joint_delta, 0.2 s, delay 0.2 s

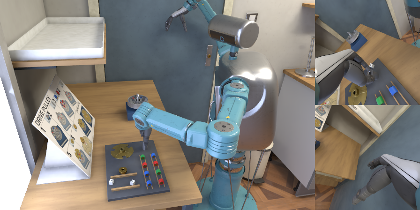R joints 157 68 -93 101 -80 103 -146, 418 -365 383, 0 0 -100, 100 0 0, 96, tips 15 -12 123, 21 106 124, 4 106 125. L joints 100 85 -91 110 116 -62 -49, 429 344 55, 0 0 -100, -38 92 0, 9, tips 16 -30 124, 16 -63 125, 6 -44 72. Torso joints 244. Base. Camera 215 1153 694, 17 -86 -48, -98 -21 2

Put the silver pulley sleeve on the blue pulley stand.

R500500500500500500499500 L528467532509493470569491t501485496i502513496m500500495 B500500500
